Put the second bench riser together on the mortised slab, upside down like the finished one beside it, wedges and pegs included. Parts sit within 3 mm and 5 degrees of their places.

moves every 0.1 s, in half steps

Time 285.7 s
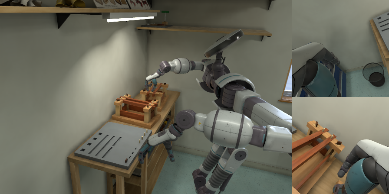C522 R514671719497600501403497523008t521538653i524578654m509554593e646620761 L518665464500600500600500502119t522514652i530370654m506370654e649611420

R446502375498490501500
R446498375498490501500
R448500374499490498500
R451500375499490498500
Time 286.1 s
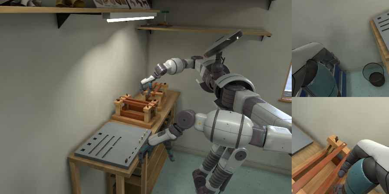C522 R503671694498600501401497516008t521538653i524578654m509554593e620613763 L518665464500600500600500502119t522514652i530370654m506370654e649611420

R455500373500490500500e362464486
R462500370500490500500e362462475
R468498369500490500500e361462465
R473502366500490500500e361470456
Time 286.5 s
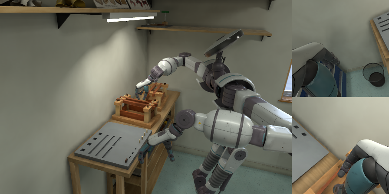C522 R495671667498600501400498509008t521538653i524578654m509554593e591606758 L517665464500600500600500502119t522514652i530370654m506370654e649611420

R476500367500490500500e363474446
R476498367498490501500e368474437
R476498367498490501500e373476430
R478500366500490500500e372480419
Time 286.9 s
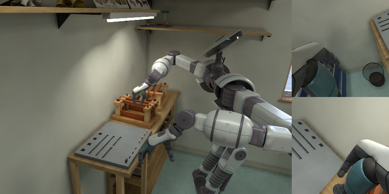C522 R491671643498600501400498503008t521538653i524578654m509554593e563601745 L517665464500600500600500502119t522514652i530370654m506370654e649611420

R476498367500490500500e379482410
R477506369499492498500e385488404
R479510373e395492397
R483526382499502498500e401504390
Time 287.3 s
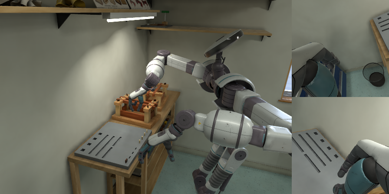C522 R486672613499600501400499497008t521538653i524578654m509554593e539598725 L518665464501600500600500502119t522514652i530370654m506370654e649611420

R485532390498510501500e410512390
R486544396500514500500e417524391
R487550400500516500500e426532387
R486548402500518500500e434532385
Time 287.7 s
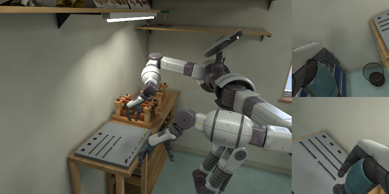C522 R482680591499600501400499506008t521538653i524578654m509554593e521602702 L517665464500600500600500502119t522514652i530370654m506370654e649611420

R488552406499520503500e443536386
R490554405501520502500e449540385
R487550404500518500500e458540385
R489552403500518500500e464542384
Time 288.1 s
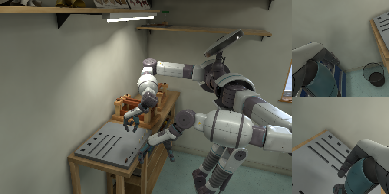C522 R480691571500600501402499520008t521538653i524578654m509554593e510609677 L518665464500600500600500502119t522514652i530370654m506370654e649611420

R490554405498518501500e474546386
R488550406499518503500e480544385
R488550406500520500500e487544384
R490554405500520500500e493548384
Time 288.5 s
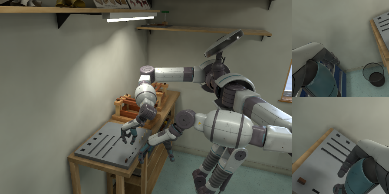C522 R477702552500600501406500533008t521538653i524578654m509554593e506619653 L518665464500600500600500502119t522514652i530370654m506370654e649611420

R487550404498518501500e501548386
R488546410499516503500e507544395
R493532444501510502500e506528430
R497512479
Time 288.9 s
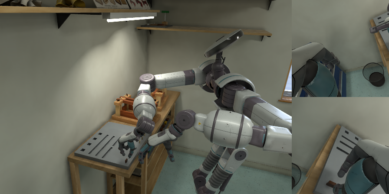C522 R475711534500600501410500543008t521538653i524578654m509554593e507627633 L517665464500600500600500502119t522514652i530370654m506370654e649611420

R498500501498502501500
R500498504
hold
hold
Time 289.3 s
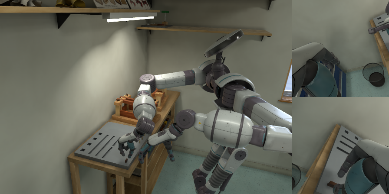C522 R475711535500600501410500544008t521538653i524578654m509554593e507627633 L518665464500600500600500502119t522514652i530370654m506370654e649611420

hold
hold
R500500500
hold
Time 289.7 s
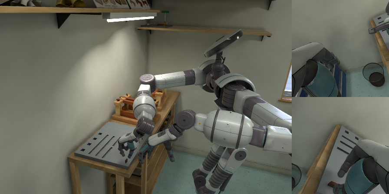C522 R475711534500600501410500544008t521538653i524578654m509554593e507627633 L518665464500600500600500502119t522514652i530370654m506370654e650611420

hold
R499500498
hold
R500508500
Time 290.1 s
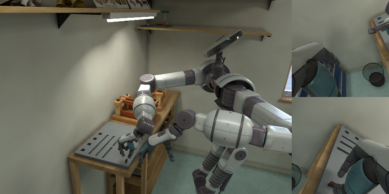C522 R475711534500600501410500544008t521538653i524578654m509554593e507628632 L518665464500600500600500502119t522514652i530370654m506370654e650611420

R500522500
R500534500t500503500i500499500
R500536500501498502500t500505500i500497500
R500528500
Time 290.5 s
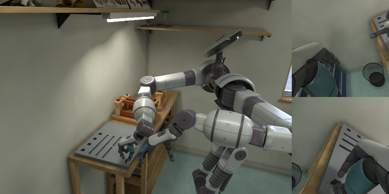C522 R475716534500600501410499544005t521540653i524577654m509554593e508631632 L518665464500600500600500502119t522514652i530370654m506370654e649611420

R500516500t500504500i500497500
R500506500t500504500i500497500
Rt500504500i500497501
Rt500504500i500497500
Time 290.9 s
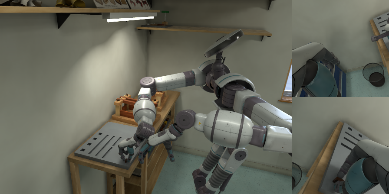C522 R475719534499600501410499543000t521545653i524573655m509554593e508633632 L518665464500600500600500502119t522514652i530370654m506370654e650611420

Rt500504500i501496500
Rt500502500
Rt500502499i500496499
Rt501506498i501493498m500500497
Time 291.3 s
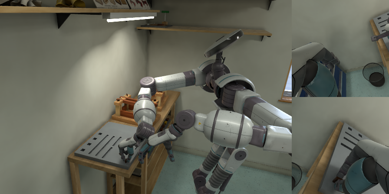C522 R475719534499600501410499543000t521546654i524571655m509554593e508632632 L518665464500600500600500502119t522514652i530370654m506370654e649611420

Rt501509497i501491497m500499496
R500492500e498490501
R500478500t501509497i502491497m500500496e496482502
R499466498m500500496e497478504
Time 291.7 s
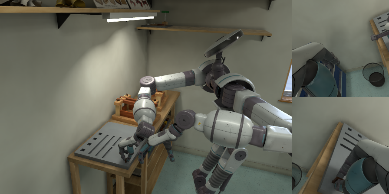C522 R475717534499600501410499543000t522547653i524570655m509553588e507631632 L517665464500600500600500502119t522514652i530370654m506370654e649611420

R500464500i501491497m500500496e497480504
R500470500m500500496e497482504
hold
Rm500500496
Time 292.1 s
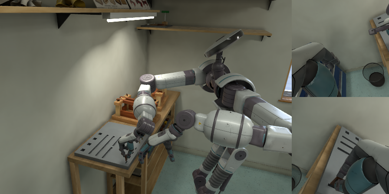C522 R475711534499600501410499543000t522547653i524570655m509554583e507627632 L518665464500600500600500502119t522514652i530370654m506370654e649611420

hold
hold
Rm500501498
hold
R501500502
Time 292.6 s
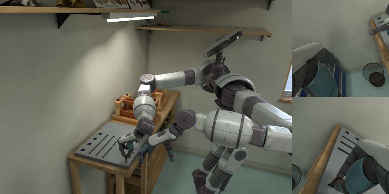C522 R475711534499600501410499543000t522547653i524570655m509554579e507627632 L518665464500600500600500502119t522514652i530370654m506370654e649611420

Rm500502499
hold
hold
R505472538500490500500
R510444575500480500500e492452599
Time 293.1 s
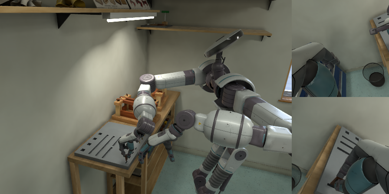C522 R476710536499600501409499541000t522547653i524570655m509556578e507626635 L518665464500600500600500502119t522514652i530370654m506370654e650611420

R507426599498474501500e494434627
R510428599498472501500e503436627
R510430599500472500500e512442627
R507428594502474499500e521442627
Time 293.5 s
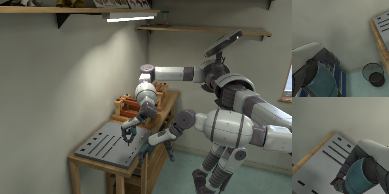C522 R477697554498600500403498525000t522547653i524570655m509556578e507614661 L518665464500600500600500502119t522514652i530370654m506370654e650611420

R509430593502474499500e529444626
R510430595500474500500e538446626
R509428598500474500500e546450629
R509430598500474500500e556454626
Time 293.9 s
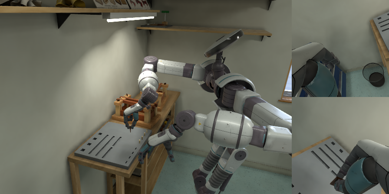C522 R479681575497600500400497504000t522547653i524570655m509556578e514603687 L517665464500600500600500502119t522514652i530370654m506370654e650611420

R511442601500474500500e565464626
R513450605500476500500e577470627
R515468610499480498500e585488626
R515476615500484500500e592494622
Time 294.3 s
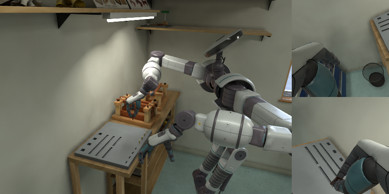C522 R482670597496600500401496487000t522547653i524570655m509556578e529597713 L517665464500600500600500502119t522514652i530370654m506370654e650611420

R519492617499486498500e598506617
R519498617499486498500e607512611
R519498617498486501500e616514602
R521502617500488500500e618516594
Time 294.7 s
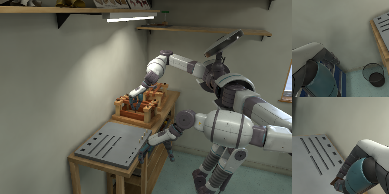C522 R486669621496600499403496477000t522547653i524570655m509556578e551599736 L517665464500600500600500502119t522514652i530370654m506370654e650611420

R522504616500488500500e624520587
R524500615500488500500e629520578
R527500616500488500500e633522569
R532502613499488498500e632526558
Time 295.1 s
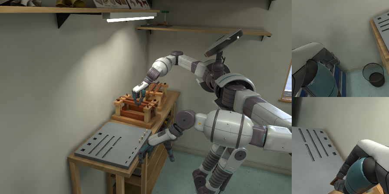C522 R490669641496600498405496469000t522547653i524570655m509556578e577603753 L517665464500600500600500502119t522514652i530370654m506370654e650611420

R538500611498488501500e637528550
R542500611498488501500
R546500609500488500500
R546498609500488500500
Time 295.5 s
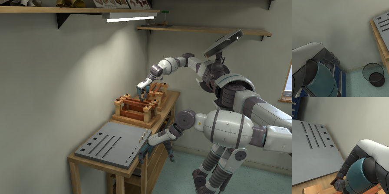C522 R500669667496600497408495460000t521547653i524570655m509556578e606610762 L518665464500600500600500502119t522514652i530370654m506370654e650611420

R546500609500488500500
R546502609500490500500
R548502608500492500500
R549504607500494500500e605532492
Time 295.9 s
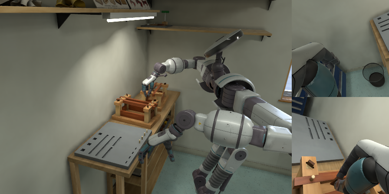C522 R509670689495600496412494453000t522547653i524570655m509556578e632616763 L518665464500600500600500502119t522514652i530370654m506370654e650611420

R549502607e598532486
R551504606e592530483
R551508606502504499500e588528480
R553510605500508500500
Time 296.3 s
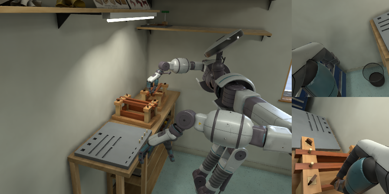C522 R518670708495600495412493452000t522547653i524570655m509556578e652623760 L518665464500600500600500502119t522514652i530370654m506370654e649611420

R552506604500510500500t502509497i501492497
R555508605500510500500e574520473
R555508605500508500500e565524473
R551510602500508500500e557520475
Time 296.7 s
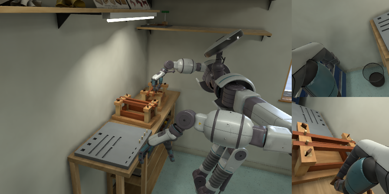C522 R531672733493600495409492459000t522548653i524571655m509556578e668628754 L518665464500600500600500502119t522514652i530370654m506370654e650611420

R544518587502508499500e541512480
R535526568501506497500e531510485
R518520538502504499500e518506491
R506514513e507502497
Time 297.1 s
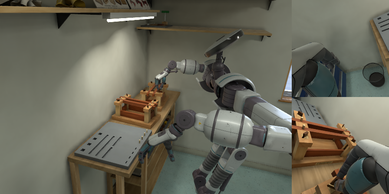C522 R538676747493600495408492463000t522548653i524571655m509556578e675630751 L518665464500600500600500502119t522514652i530370654m506370654e650611420

hold
hold
hold
hold
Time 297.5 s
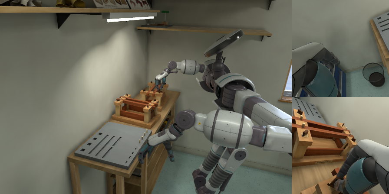C522 R538677747493600496407492463000t522548653i524571655m509556578e676630751 L518665464500600500600500502119t522514652i530370654m506370654e649611420

R498504501500498500500
R498510501500496500500
R500512500
R500510500
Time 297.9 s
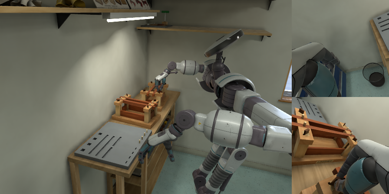C522 R538679747494600496408492461000t522548653i524571655m509556578e675630751 L518665464500600500600500502119t522514652i530370654m506370654e649611420

R500506500
hold
hold
R500508500
R502518499t502507498i501494498
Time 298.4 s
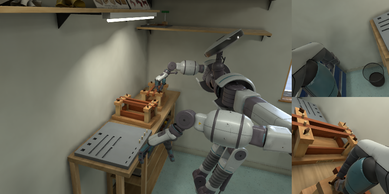C522 R538680747494600496408492461000t522548653i524571655m509556578e675630751 L518665464500600500600500502119t522514652i530370654m506370654e650611420

R503522501500498500500t500502499i500498499
R501520502t500499500i500501500e499512498
R501512502e499510498
Rt500499500e504504498
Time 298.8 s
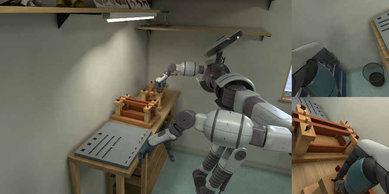C522 R538683747494600496409492460000t522547653i524572655m509556578e675631751 L518665464500600500600500502119t522514652i530370654m506370654e649611420

R500502500i500501500
Rt500496500i499503500
Rt500495500i499504499
Rt500494500
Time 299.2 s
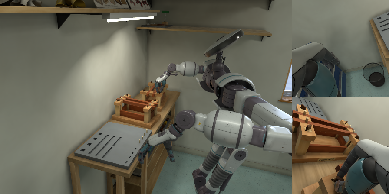C522 R538683747494600496409492460000t522545652i524575655m509556578e675631751 L518665464500600500600500502119t522514652i530370654m506370654e649611420

Rt500494501i500501500
Rt500495501
R500496500t500491501i500502500m500500502
R497470495500496500500t500490501i500502500m500497505
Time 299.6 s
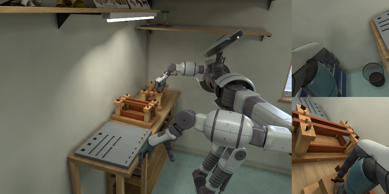C522 R538683747494600496408492460006t522540653i524577654m509556579e675631751 L518665464500600500600500502119t522514652i530370654m506370654e649611420

R491442486500492500500t500493501m500498510
R475438461500480500500t500500501i500502501m500499505e462488518
R457452434500468500500t500503500m500500503e440490527
R446462420500462500500m500500503e420486532
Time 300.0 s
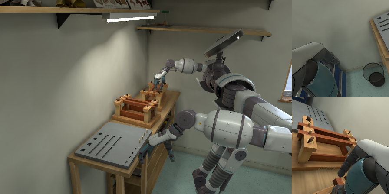C522 R534672740494600495415492449012t522535654i524580655m509554586e668629754 L518665464500600500600500502119t522514652i530370654m506370654e649611420

R442466417499462498500e414480533
R444470411499464498500
R444474407500470500500m500500503
R446480402500478500500
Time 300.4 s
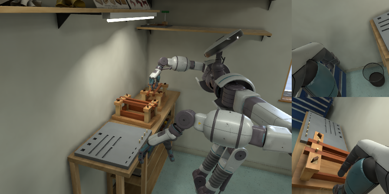C522 R522666722496600494430493429010t522536653i524580655m509554590e650624760 L517665464500600500600500502119t522514652i530370654m506370654e649611420

R446486397500488500500m499500503
R449494394e425474514
R452498395498502501500m500501501e428478508
R460500393498506501500e432478506
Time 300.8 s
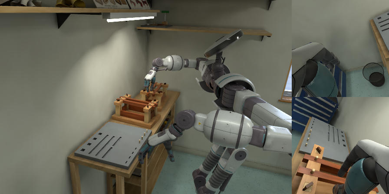C522 R513664703497600495434494425010t522537653i524580655m508554592e634618763 L518665464500600500600500502119t522514652i530370654m506370654e649611420

R468498391498508501500e435478503
R479498386501508502500
R487500384501506502500
R496508385501508502500
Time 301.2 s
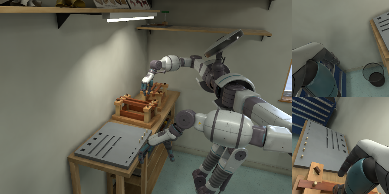C522 R507664677497600496430495429010t522537653i524580655m509555593e618613763 L518665464500600500600500502119t522514652i530370654m506370654e649611420

R499516392498512501500
R501532400498516501500
R501546411499520503500
R503560423499524503500e435488489
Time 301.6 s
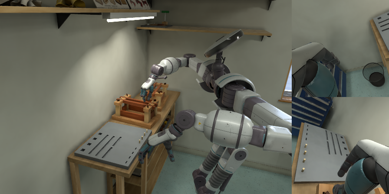C522 R507670657496600496423495436010t522537653i524580655m509555593e604610761 L518665464500600500600500502119t522514652i530370654m506370654e649611420

R504568434498526501500
R505574440500528500500
R505578442500528500500
R504576443501528502500
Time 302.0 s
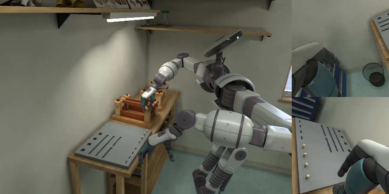C522 R508685644496600497412495452010t522537653i524580655m509555593e588609757 L518665464500600500600500502119t522514652i530370654m506370654e649611420

R504576443501528502500
R504576443501528502500
R504576443500528500500e401540450
R506576444500528500500e401544441
